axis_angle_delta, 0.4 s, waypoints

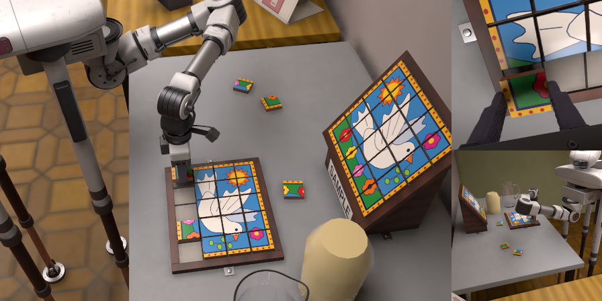R 324 -323 51, 0 0 -100, -30 -95 0, 50. Base. Camera 89 -1083 960, 29 62 -73, 90 -43 -1

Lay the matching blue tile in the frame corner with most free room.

position: 0.1 -0.1 -1.8; rotation: 0.03 0.00 -1.00 0.5; gripper: 4.6
base: 0.0 0.0 0.0
